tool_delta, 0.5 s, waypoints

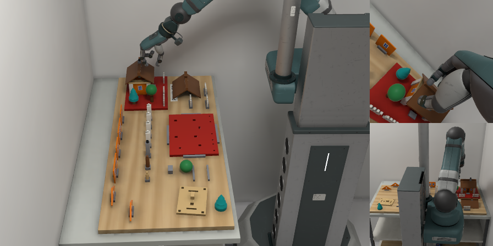R -130 925 1643, 0 99 13, -100 0 0, 14, tips 15 26 124, 16 67 126, 6 44 75. Base. Camera 1118, 0 59 81, 100 1 0

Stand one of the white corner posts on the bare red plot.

R500500499500500500500t500500500i500500500m500500500 B400498522
